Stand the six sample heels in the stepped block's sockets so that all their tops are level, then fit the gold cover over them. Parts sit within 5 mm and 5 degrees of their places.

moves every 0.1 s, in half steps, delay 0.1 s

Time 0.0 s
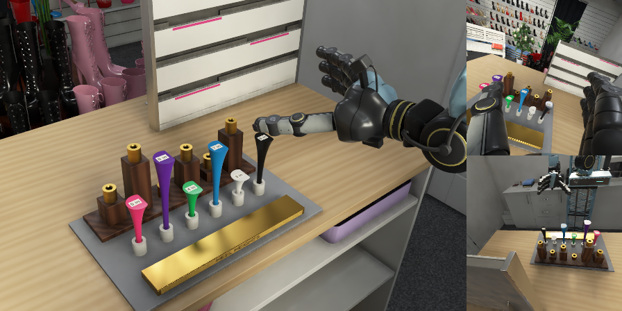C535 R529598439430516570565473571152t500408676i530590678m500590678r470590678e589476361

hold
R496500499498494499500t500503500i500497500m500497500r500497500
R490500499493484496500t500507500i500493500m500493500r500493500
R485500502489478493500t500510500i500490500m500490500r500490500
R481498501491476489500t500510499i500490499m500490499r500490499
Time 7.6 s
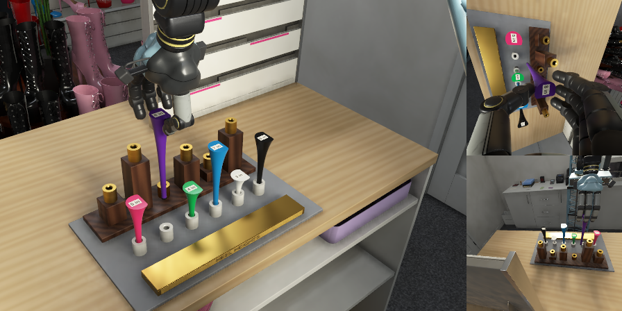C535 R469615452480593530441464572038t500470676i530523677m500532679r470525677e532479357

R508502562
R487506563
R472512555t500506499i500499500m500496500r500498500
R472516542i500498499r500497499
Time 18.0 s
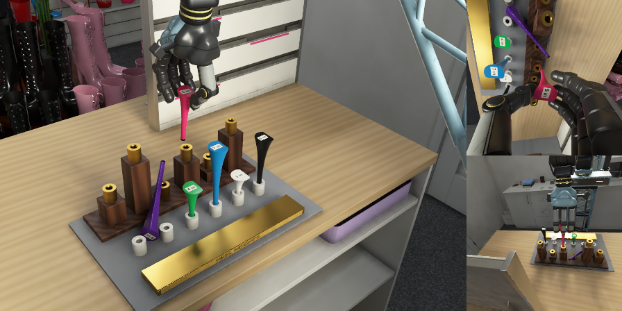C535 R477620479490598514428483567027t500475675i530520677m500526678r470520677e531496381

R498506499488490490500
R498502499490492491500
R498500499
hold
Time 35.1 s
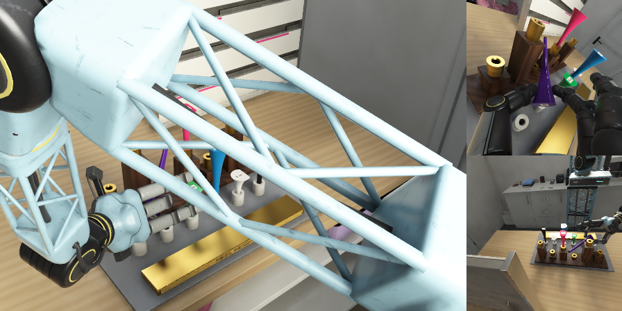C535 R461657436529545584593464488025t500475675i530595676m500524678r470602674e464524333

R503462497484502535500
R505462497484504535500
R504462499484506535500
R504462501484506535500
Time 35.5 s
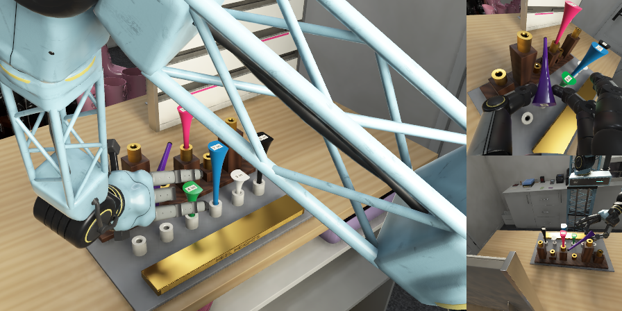C535 R461651435519558579598484488025t500475675i530595676m500524678r470602674e476508335

R506460502484506535500e562434507
R508460502484506535500
R506460502484508535500
R507462504485508533500
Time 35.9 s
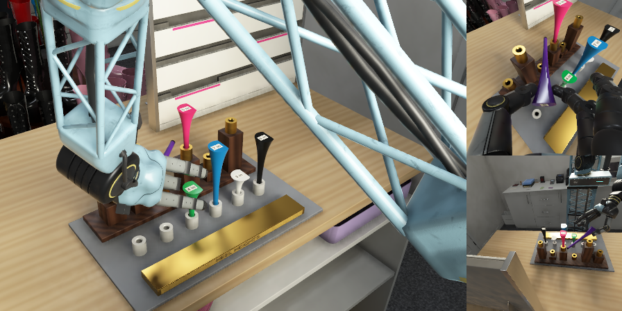C535 R462643435507570571598507484025t500475675i530595676m500524678r470602674e489495337

R509462505483508533500
R509460505483508533500
R509458507483510533500
R511460507483510533500
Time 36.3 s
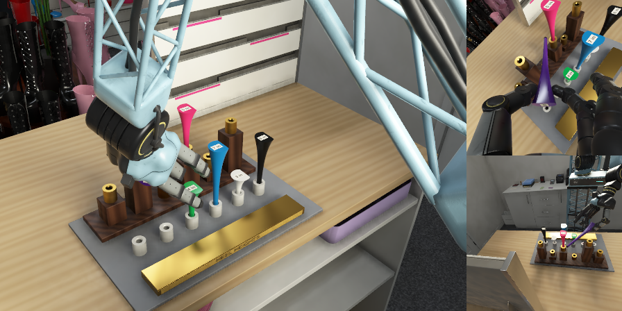C535 R463635436494577563593528475025t500475675i530595676m500524678r470602674e502486339

R511462507483510533500
R512460508481510532500
R512460510481510532500
R510460509481510532500
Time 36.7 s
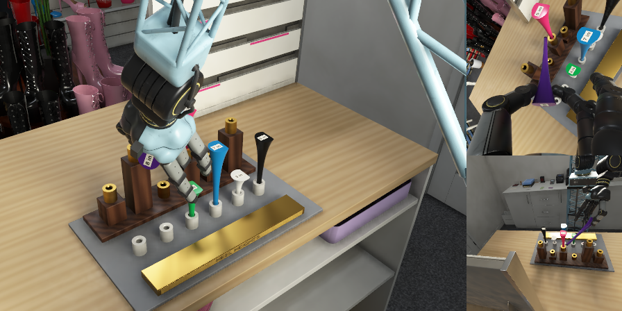C535 R465627437480582554582544464025t500475675i530595676m500524678r470602674e517478342

R511462511479510530500
R509460513477508529500
R505462514476508529500
R505464518474510528500
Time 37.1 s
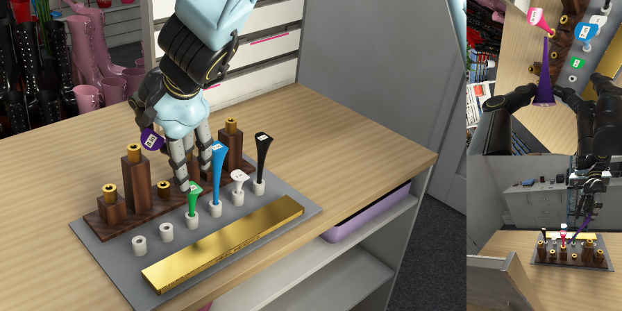C535 R466619439466583543569554451025t500475675i530595676m500524678r470602674e527474343

R506468522472510526500
R506470524472508526500
R507474529471508523500
R509476534469508521500
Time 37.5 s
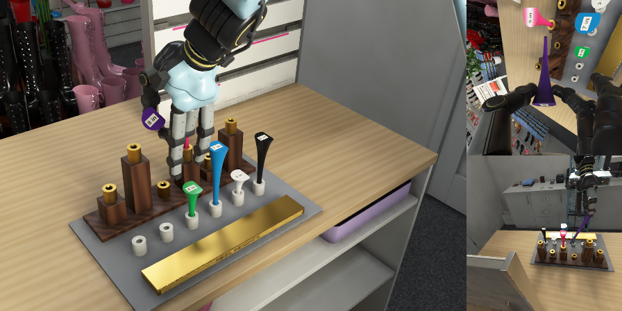C535 R468613443454584529555553436025t500475675i530595676m500524678r470602674e528475345

R504482537466508518500
R503484540467506516500
R504490545465506513500
R506492547466504511500
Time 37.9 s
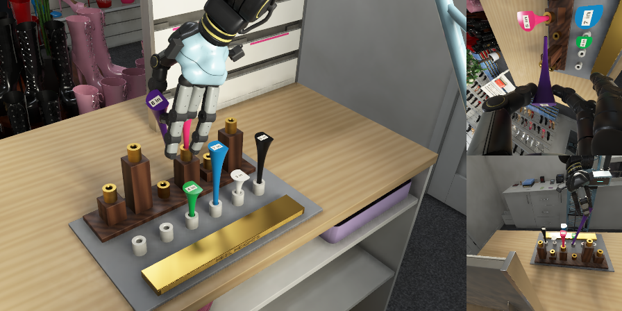C535 R468609451446583512546541421025t500475675i530595676m500524678r470602674e527480355

R503498551464504509500
R498502551463502506500
R496508553464502503500
R495514555465500501500
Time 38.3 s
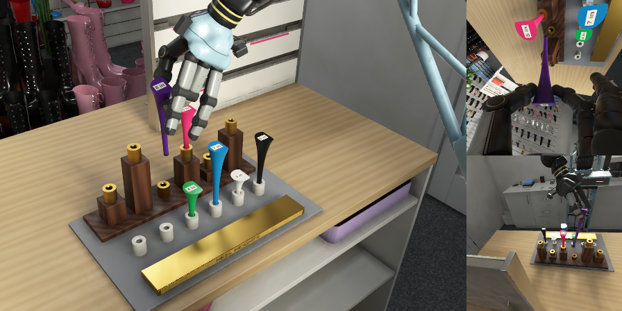C535 R468609460443581492543521412025t500475675i530595676m500524678r470602674e523491370

R489522553466500497500
R488530551468498495500
R488546534478498496500
R493556517490500499500
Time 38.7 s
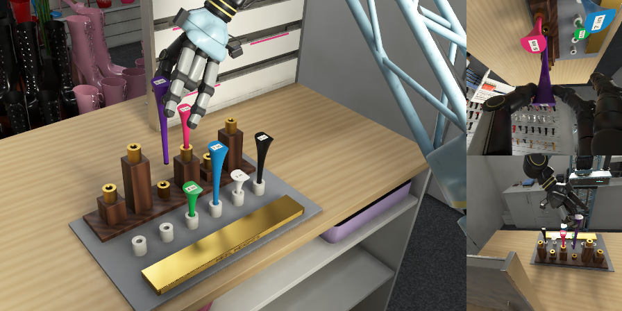C535 R467615470446580473544500410025t500475675i530595676m500524678r470602674e520508386

R497552503498500501500
R500540500
R500524500t500509497i500499500m500486495r500506496
Rt500505499m500491498r500505497
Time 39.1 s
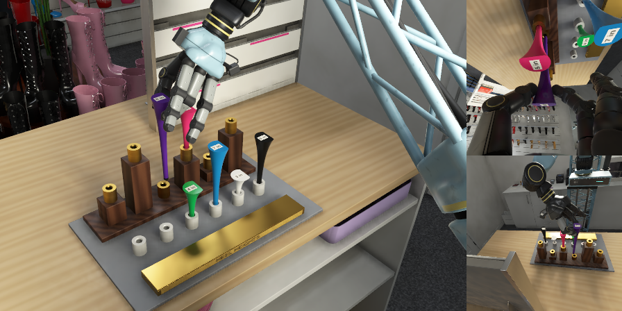C535 R466624470445579472544499410025t500475675i530594677m500524678r470602674e519513390

Rt500504499i500501500m500493498r500506496
Ri500502499r500506496
Ri500502499
Ri500502499
hold
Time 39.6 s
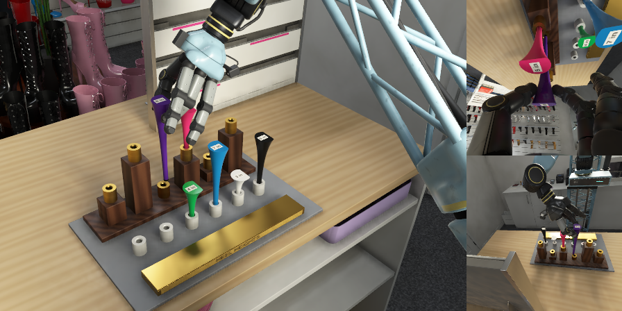C535 R466624470445579473544499410026t500474675i530597675m500524678r470605672e519513390

hold
R498502499498498501500
R498504499497496503500
R498506501497496503500
R498504501499496504500
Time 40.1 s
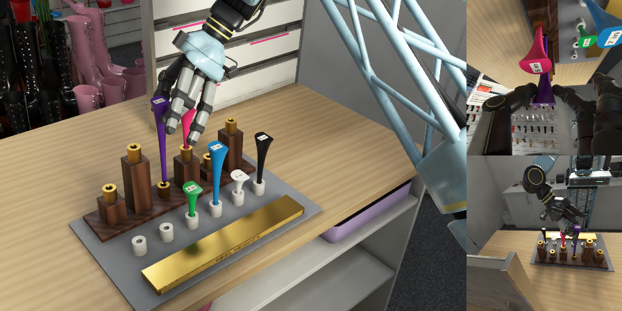C535 R466625470445578470545498411026t500474675i530597675m500524678r470605672e519514391

hold
hold
hold
hold
hold
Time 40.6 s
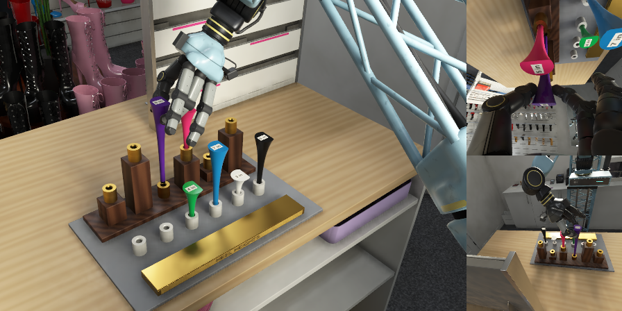C535 R466625470444577470546499411026t500474675i530597675m500524678r470605672e519515392

R500500500
R500504500
R502508499
R502510499
R500510500
R500510500
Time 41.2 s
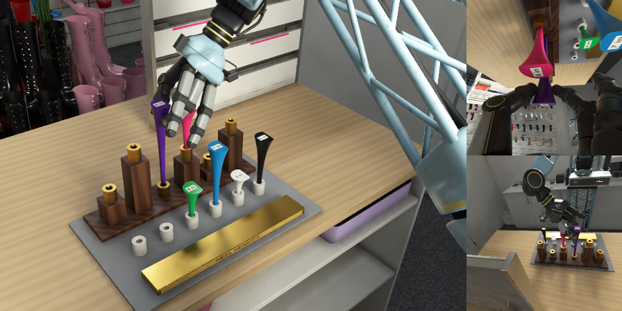C535 R466627470444577470546499411026t500474675i530597675m500524678r470605672e519516393

R500510500
R500510500
R500510500
R501512498
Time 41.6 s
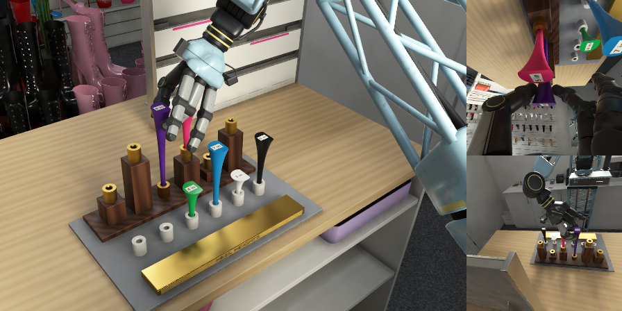C535 R466629470444577470546499411026t500474675i530597675m500524678r470605672e519517393

R501512498
R500512500
R500512500
R500512500
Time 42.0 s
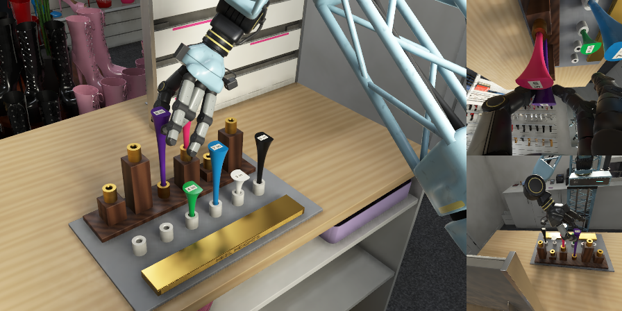C535 R466631470444577470546499411026t500474675i530597675m500524678r470605672e519518394

R500510500e490506499
R500510500e490508499
R498508499e494506500
Re500502500
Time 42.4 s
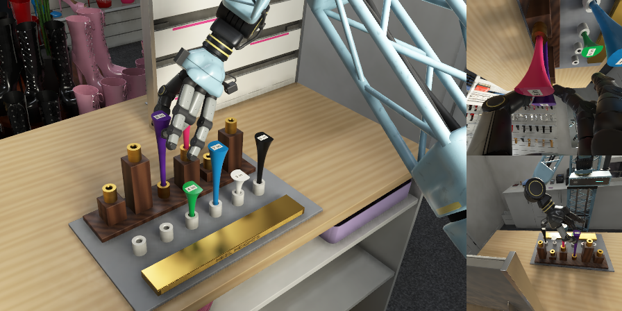C535 R465634470444577470546499411026t500474675i530597675m500524678r470605672e517520394

hold
hold
hold
Rt500502499m500496499r500503498
Rt500501500m500499500r500501500
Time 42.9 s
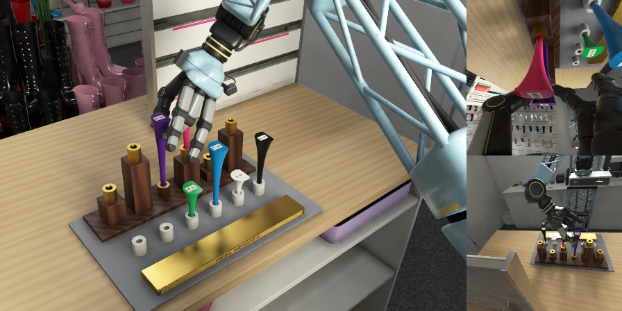C535 R465634470444577470546499411027t500474675i530597675m500524678r470605672e517520394

Rt500499500m500501500
hold
Rt500499500m500501500r500499500
Rt500498500i500502499m500501500r500499501
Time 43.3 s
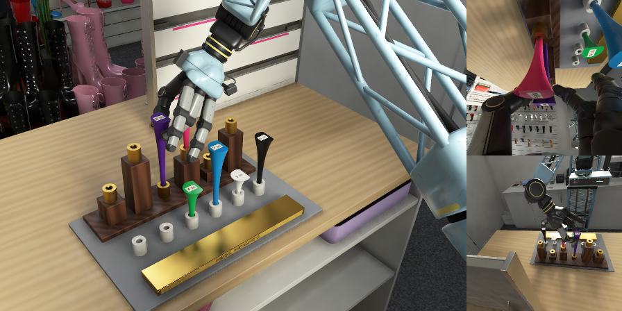C535 R466634470444577470546499411030t500473676i530597675m500526678r470605672e517520394

Rt500494500i500503498m500505500
Rt500491500i500515492m500508500r500511492
Rt500489500i500519489m500510500r500514490
Rt500489500i500516489m500511500r500511492
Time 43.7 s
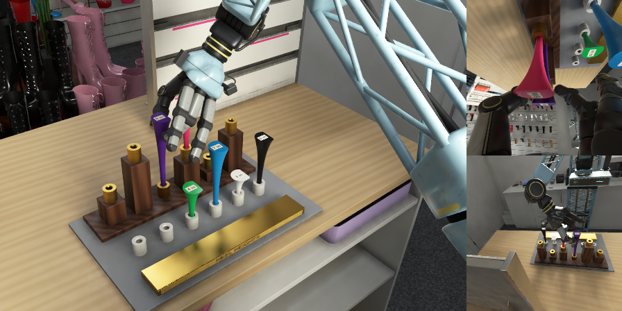C535 R466634470444577470546499411045t500465676i530611668m500534678r470610669e517520394

Rt500492500i500510492
Ri500508493r500505495
Ri500506495r500505495
Rr500507494
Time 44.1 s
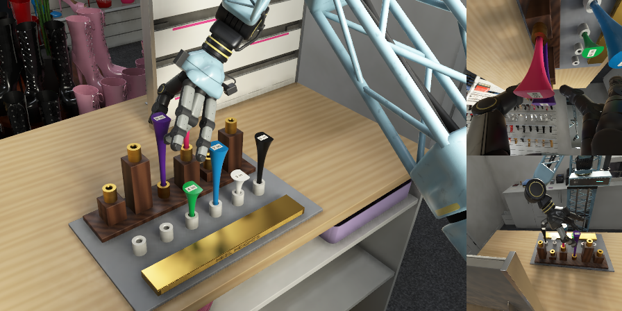C535 R466634470444577470546499411060t500458676i530622659m500541678r470619662e517520394

R504494501i500502498r500506495
R509480505
R516464509i500501499
R522452512
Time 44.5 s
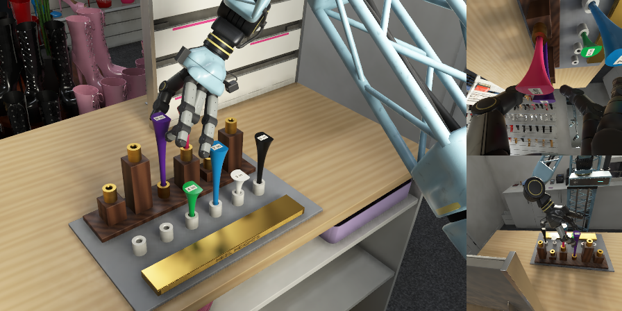C535 R467630471444577470546499411060t500457676i530624657m500541678r470624657e519518394

R523448513
R522452512
R518462509
R514472508
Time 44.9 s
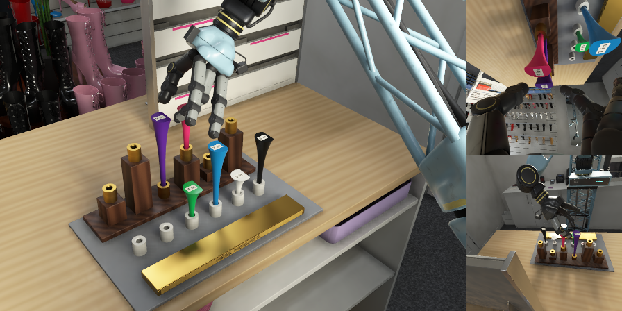C535 R472621474444577470546499411060t500457676i530625657m500541678r470625657e522514393

R509484505
hold
R500498500
hold
hold
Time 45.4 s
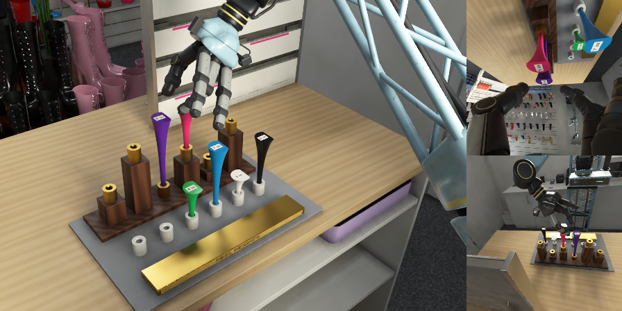C535 R473619474444577470546499411060t500457676i530625657m500541678r470625657e523513393

Rt500497501i500498501m500502500r500498501
Rt500485504i500491508m500514503r500491508
Rt500467504i500479515m500526503r500479515
Rt500458500i500471518m500540500r500471518
Ri500475514m500535497r500475514
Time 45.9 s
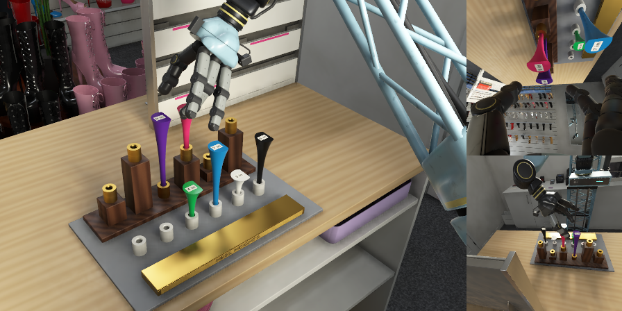C535 R473619474444577470546499411116t500429681i530605671m500568682r470605672e523513393

Ri500486507
Rt500488496r500494502
Rm500503499
Rt500495498
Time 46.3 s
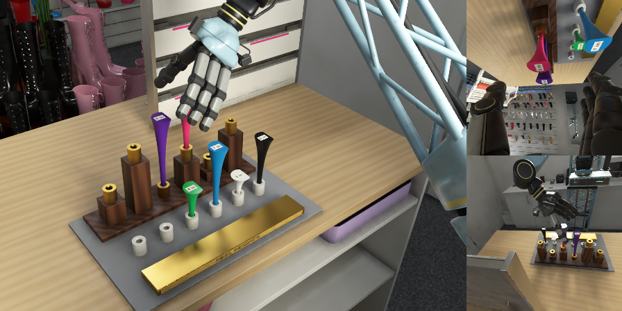C535 R473619474444577470546499411152t500409677i530591678m500590678r470590678e523513393

R502498499504496499500t500502499i500496500m500497499r500497500
R505496495515486500500t500507500i500492500m500493500r500493500
R511492491525476501500t500509500i500490500m500491500r500491500
R513488489531468500500t500510500i500490500m500491500r500490500
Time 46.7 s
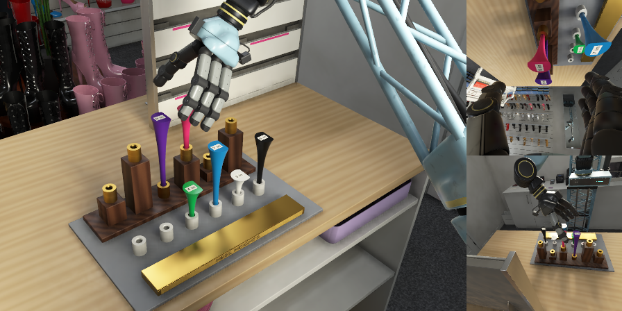C535 R474618473446580472554507416145t500414676i530583679m500583678r470583678e523511390

R516488488533464501500t500510500i500490500m500490500r500490500
R516490488535462499500t500508500i500490500m500490500r500490500
R516492486535460499500t500507500i500490500m500490500r500490500
R514490485534460499500t500506500i500490500m500489500r500490500
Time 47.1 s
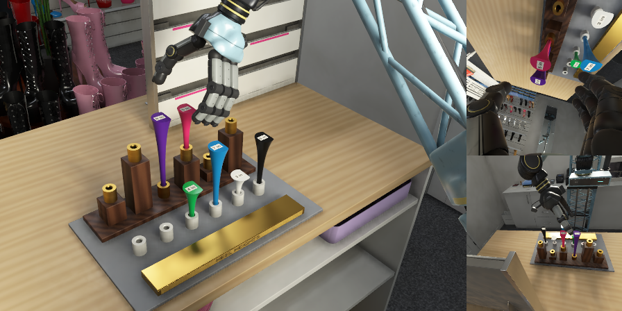C535 R477616471453586479574526438122t500425677i530570679m500570678r470570678e524503384

R514492487532460496500t500506500i500490500m500489500r500489500
R513492489532460496500t500507500i500490500m500489500r500489500
R514492487530458496500t500508500i500489500m500489500r500489500
R514492485531458494500t500509499i500489500m500489500r500489500
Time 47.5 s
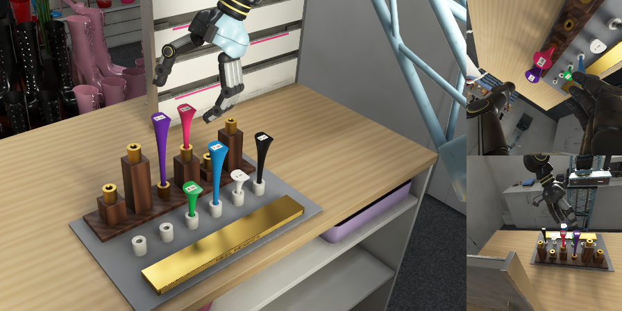C535 R480615469459590487588535470100t500432677i530557679m500556678r470556678e525497378

R514494487531456494500t500510499i500489500m500489500r500489500
R512496487529456493500t500510500i500489500m500489500r500489500
R514496487527456493500t500510500i500489500m500490500r500490500
R514496487527456493500t500510500i500495500m500495500r500495500
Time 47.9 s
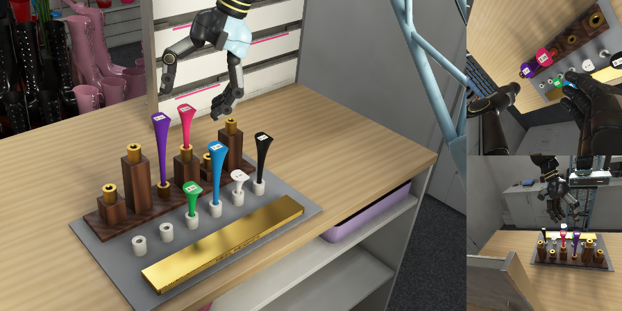C535 R483614466466594494594534507076t500443676i530543679m500543678r470543678e527491372

R514496487527456493500t500510500i500496500m500497500r500496500
R512496487525456492500t500510500
R512498487523454492500t500501500m500498500
R512500487524454490500t500504499i500497499m500496499r500497499
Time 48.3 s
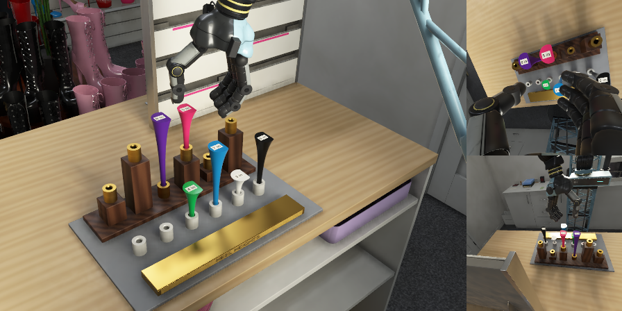C535 R486614464472596502587525542064t500453676i530540679m500540679r470540678e529486367

R514500487524454490500t500503500i500500499m500499500r500500499
R513500485524454490500t500505500
R512500487522454489500t500503500i500499500m500499500r500499500e505482474
R512502487522454489500t500506499i500496500m500497499r500497500
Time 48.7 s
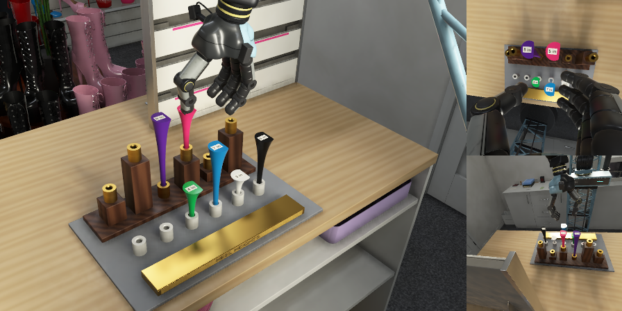C535 R489614461477597510569510572059t500457676i530539678m500539678r470539677e531482363

R512504487522454489500t500501500i500500501m500501500r500501501
R512504487522454487500t500501500i500502500
R512504487520454487500r500502500
R510506486518454486500
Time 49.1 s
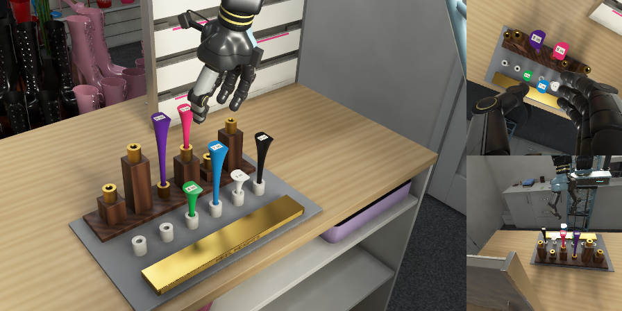C535 R491615459480596517541492591057t500458676i530539678m500539678r470539678e534479359

R512506487518454486500
R514508487518452486500
R514510487518452486500
R510512486516454486500
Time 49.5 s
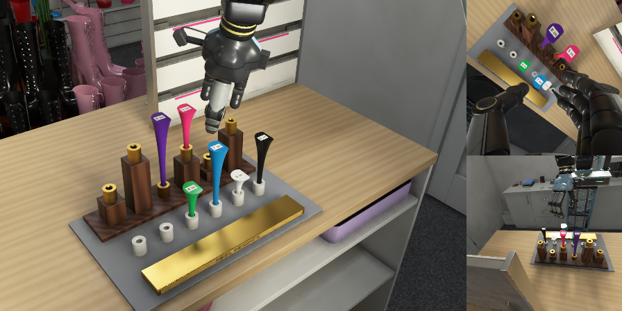C535 R494616456483595524507477597058t500458676i530540678m500539678r470540678e537477356

R510516486517454484500
R510518488517454484500
R511520491515452483500
R508522492514452485500
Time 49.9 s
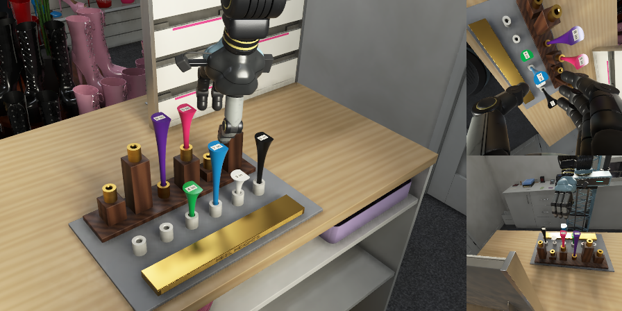C535 R495620454484594530472467590058t500458676i530540678m500539678r470540678e539476356

R507524496513456485500
R505526497510464486500
R500526500507472489500
R499528504506480493500
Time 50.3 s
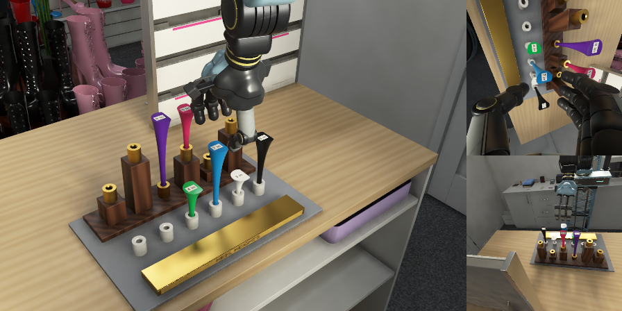C535 R496625453485593533445465576058t500459676i530540678m500539678r470540678e540477358

R501522504503488497500
hold
hold
hold
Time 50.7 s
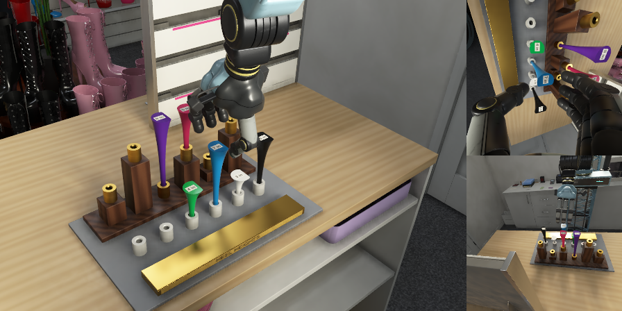C535 R496628454485593533441464572058t500459676i530540678m500539678r470540678e540478361

hold
hold
R496514505
R495530511
R492540514
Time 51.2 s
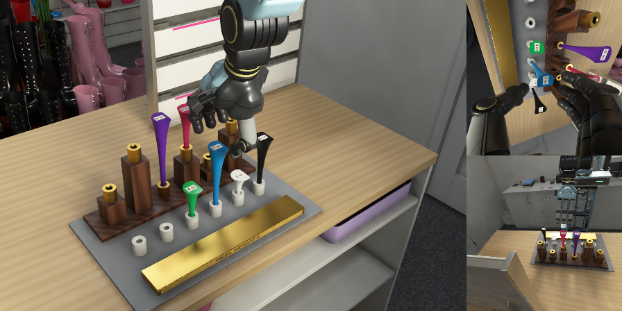C535 R496631455485593533441465572058t500459676i530540678m500539678r470540678e539480363

R492538512
R495528509
R498520508
R498512506
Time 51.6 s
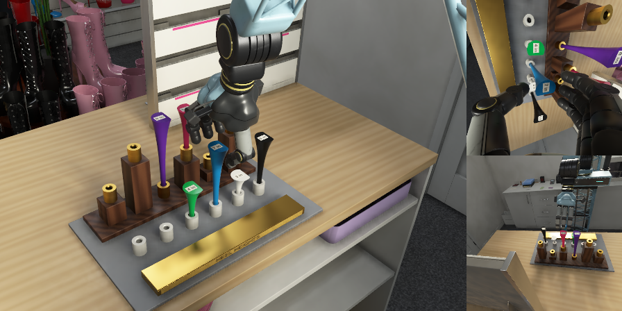C535 R495637457485593533441465573058t500459676i530540678m500539678r470540678e537484368

hold
hold
Rt500501500i500499500m500498500r500499500
Rt500505500i500495500m500494500r500495500
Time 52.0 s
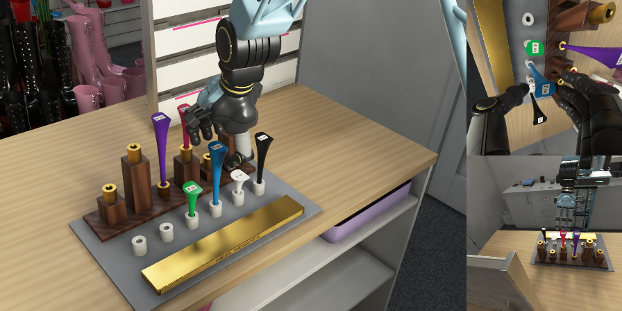C535 R494638457485593533441464572057t500459676i530540678m500539678r470540678e536484368

Rt500508500i500492500m500491500r500492500
Rt500511500i500489500m500489500r500490500
Rt500512500i500489500m500489500r500489500
Rt500511500i500489500m500495500r500489500
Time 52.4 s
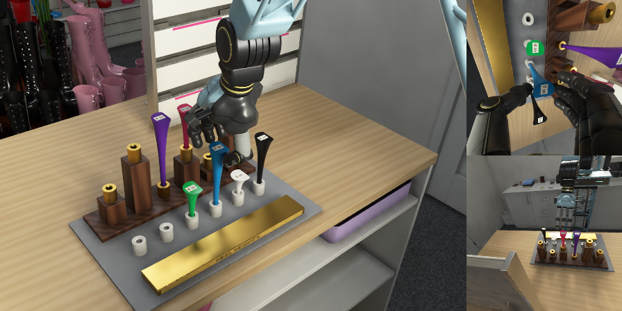C535 R494638457485593533441464572038t500468676i530529678m500530679r470529678e536484368

Rt500501499i500501500m500498499r500502500
Rt500502499i500503500m500495498r500503500
Rt500504497i500502499m500492497r500503499
Rt500506498r500499499
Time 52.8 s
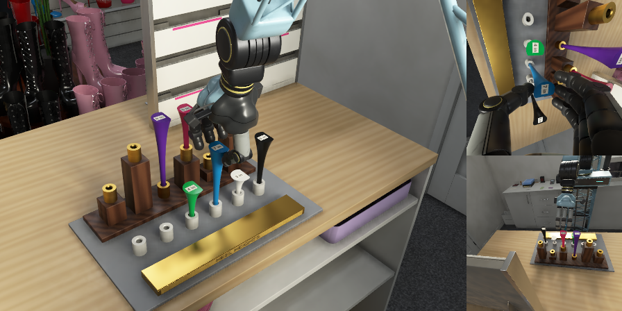C535 R494638457485593533441464572038t500469676i530527677m500530678r470528677e536484368

Rt500508498i500497499m500492498r500497499
hold
Rr500498500
Rm500491498
hold
R501496498
R500478500
R500458500
